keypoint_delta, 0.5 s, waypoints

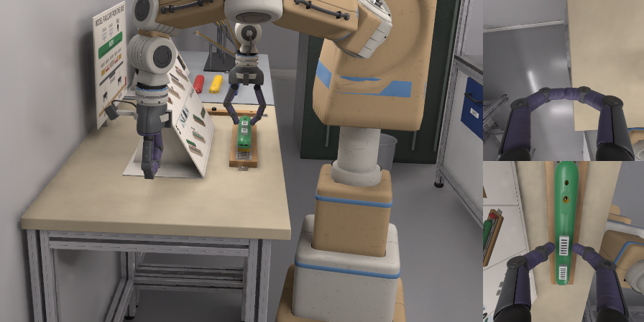R 27 470 1622, 0 100 0, 100 0 -3, 27, tips 0 -22 146, 0 21 147. L -152 442 1106, 0 100 0, 7 0 100, 0, tips 0 7 126, 0 -4 126. Base. Camera 548, 1 34 94, 100 -4 0

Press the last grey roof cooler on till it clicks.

R501490501495501499504501499t500500500i500501500 L500500500501500506500500493t500506503i500494503 B500500500
